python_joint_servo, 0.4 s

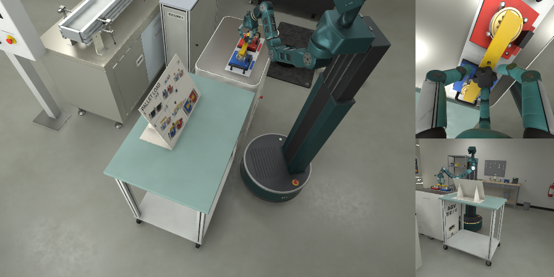R joints 78 49 82 27 -99 147, 246 -528 985, 0 0 -100, -84 54 0, 54, tips 0 -36 152, 31 18 152, -30 18 152. Torso joints 636. Base. Camera 780 945 2128, -12 -54 -83, -99 15 5
arm.servo_j([1.358, 0.851, 1.432, 0.478, -1.727, 2.571])
arm.gripper.move(0.054)
arm.move_thumb(0.000, -0.036, 0.152)
arm.move_index(0.031, 0.018, 0.152)
arm.move_middle(-0.030, 0.018, 0.152)
torso.move(0.636)
base.move(0.000, 0.000, 0.000)

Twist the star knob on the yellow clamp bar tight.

arm.servo_j([1.360, 0.877, 1.577, 0.490, -1.804, 2.613])
arm.gripper.move(0.067)
arm.move_thumb(0.000, -0.044, 0.152)
arm.move_index(0.038, 0.022, 0.152)
arm.move_middle(-0.038, 0.022, 0.152)
